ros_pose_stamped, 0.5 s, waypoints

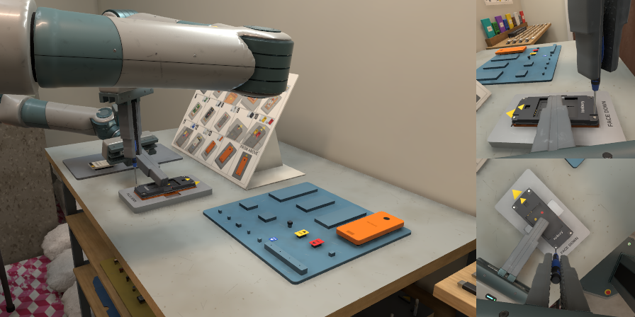R 461 -176 115, 0 0 -100, -99 -16 0, 13. L 505 -216 40, -27 -90 -33, -96 29 0, 0. Base. Camera -183 -811 402, 82 47 -33, 50 -87 0
right_pose: {position: {x: 0.4615, y: -0.1759, z: 0.1152}, orientation: {x: 0.763, y: -0.647, z: 0.001, w: 0.000}}
right_gripper: {position: 0.0126}
left_pose: {position: {x: 0.5046, y: -0.2160, z: 0.0396}, orientation: {x: 0.487, y: -0.656, z: 0.345, w: 0.462}}
left_gripper: {position: 0.0000}
base: {forward: 0.0000, left: 0.0000, turn_left: 0.000}

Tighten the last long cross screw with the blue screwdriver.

right_pose: {position: {x: 0.4603, y: -0.1771, z: 0.1149}, orientation: {x: 0.997, y: -0.081, z: 0.000, w: -0.002}}
right_gripper: {position: 0.0001}
left_pose: {position: {x: 0.5048, y: -0.2160, z: 0.0394}, orientation: {x: 0.487, y: -0.656, z: 0.345, w: 0.462}}
